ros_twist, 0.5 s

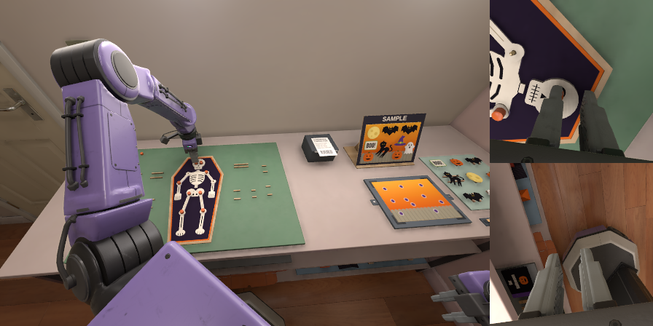R 400 -305 899, 0 0 -100, -78 -63 0, 22. L 436 539 844, 0 0 -100, 65 76 0, 22. Base. Head 35 48. Camera 115 46 1413, 55 39 -74, 58 -82 0

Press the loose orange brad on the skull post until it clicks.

right_twist: {linear: {x: 0.000, y: 0.000, z: 0.000}, angular: {x: 0.00, y: 0.00, z: 0.00}}
right_gripper: {position: 0.022}
left_twist: {linear: {x: 0.000, y: -0.001, z: -0.030}, angular: {x: 0.01, y: 0.00, z: 0.00}}
left_gripper: {position: 0.022}
cmd_vel: {linear: {x: 0.000, y: 0.000}, angular: {z: 0.002}}
head: {pan: 0.00, tilt: 0.00}
